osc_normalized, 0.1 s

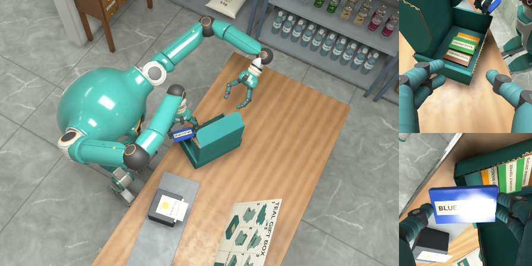R 352 117 133, 24 -12 -96, 58 81 4, 85, tips 0 -53 145, 12 49 146, -12 49 146. L 434 370 160, -5 -79 -61, -100 7 0, 56, tips 0 37 146, 12 -36 147, -12 -36 147. Base. Camera 803 -440 1572, -25 37 -89, 79 61 4

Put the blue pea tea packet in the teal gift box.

[0.081, 0.114, -0.006, -0.035, -0.023, 0.077, -0.12, 0.000, 0.000, 0.000, 0.000, 0.000, 0.000, 0.000, 0.000, 0.000, 0.000, 0.000, 0.000, 0.000, 0.000, 0.000, 0.11, 0.000, 0.000, 0.000, 0.000, 0.000, 0.000, 0.000, 0.000, 0.000, 0.000, 0.000, 0.000]
